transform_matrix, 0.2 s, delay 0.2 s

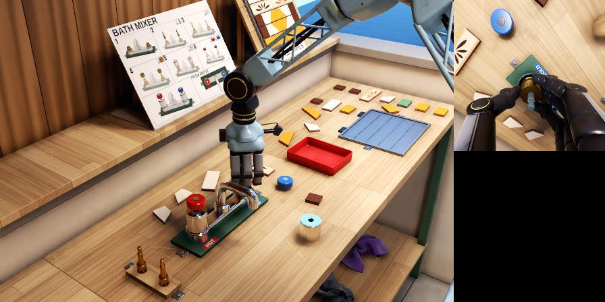R 758 -164 84, 0 0 -100, -68 73 0, 34, tips 0 -27 176, 30 13 175, 0 31 179, -30 12 175. Camera 111 793 820, 52 -70 -49, -81 -59 -2
matrix: -0.732 -0.681 -0.001 0.758 -0.681 0.732 0.001 -0.164 0.000 0.002 -1.000 0.084; gripper: 0.034; thumb: 0.000 -0.027 0.176; index: 0.030 0.013 0.175; middle: 0.000 0.031 0.179; ring: -0.030 0.012 0.175

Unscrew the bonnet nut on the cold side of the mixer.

matrix: -0.114 -0.993 0.006 0.757 -0.993 0.114 -0.004 -0.162 0.004 -0.007 -1.000 0.086; gripper: 0.020; thumb: 0.000 -0.024 0.175; index: 0.030 0.012 0.175; middle: 0.000 0.028 0.178
